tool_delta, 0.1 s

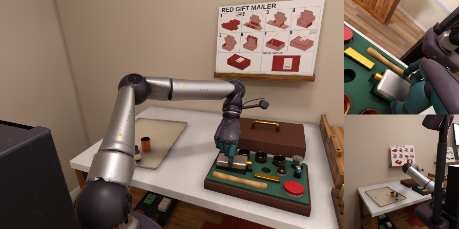R 176 446 646, 3 100 -3, -42 -2 -91, 35, tips 15 13 124, 15 80 125, 6 45 63, -10 43 56, -22 42 51. Base. Camera 521, -3 39 92, 100 7 0

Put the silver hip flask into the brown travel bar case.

R500501503501497501485t502518498i501482497m500499500r500500500l500500500 B500500500
